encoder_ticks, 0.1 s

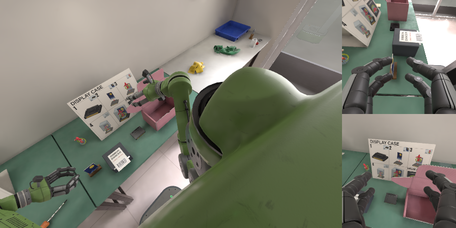R joints 32 -17 38 123 76 -120 107, 503 -289 365, 80 17 -57, 21 -98 0, 105, tips 18 -61 147, 18 60 147, -18 60 147, -18 -60 147. L joints 21 14 17 63 111 -144 49, 515 162 138, -2 -82 -57, -100 0 4, 26, tips 18 21 147, 18 -21 147, -18 -21 146, -18 21 146. Torso joints 782. Base. Head -47 55. Camera 87 -52 838, 39 -43 -82, -74 -68 0
2414,1858,2484,3445,2912,688,3260,105,18,-61,147,18,60,147,-18,60,147,-18,-60,147,2289,2213,2240,2761,3307,413,2603,26,18,21,147,18,-21,147,-18,-21,146,-18,21,146,782,0,0,2048,1508,2670

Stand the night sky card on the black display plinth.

2419,1853,2487,3450,2918,685,3260,105,18,-61,147,18,60,147,-18,60,147,-18,-61,147,2290,2204,2245,2768,3312,408,2609,26,18,21,147,18,-21,147,-18,-21,147,-18,21,147,782,19,4,2037,1508,2670
